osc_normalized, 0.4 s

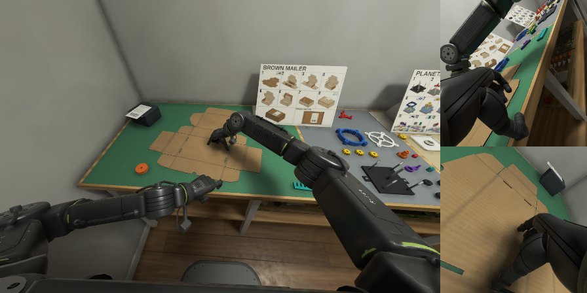R 607 31 10, 0 -2 -100, 35 94 -2, 62, tips 11 -10 103, 11 93 102, 5 37 63, -8 34 56, -17 33 50. L 363 36 32, 22 -26 -94, -60 72 -34, 25, tips 13 -13 91, 13 -65 91, 5 -36 62, -8 -33 56, -17 -32 50. Base. Head 2 47. Camera 132 5 526, 68 2 -73, 4 -100 0

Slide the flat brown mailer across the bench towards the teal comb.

[-0.224, -0.195, -0.006, 0.005, -0.005, 0.135, -0.48, 0.000, 0.000, 0.000, 0.007, -0.018, 0.005, 0.000, 0.000, 0.000, 0.000, 0.000, 0.000, 0.000, 0.000, 0.000, 0.000, 0.000, 0.000, 0.000, 0.000, 0.000, 0.38, 0.000, 0.000, 0.000, 0.000, 0.000, 0.000, 0.000, 0.000, 0.000, 0.000, 0.000, 0.000, 0.000, 0.000, 0.000, 0.000, 0.000, 0.000, 0.000, 0.000]
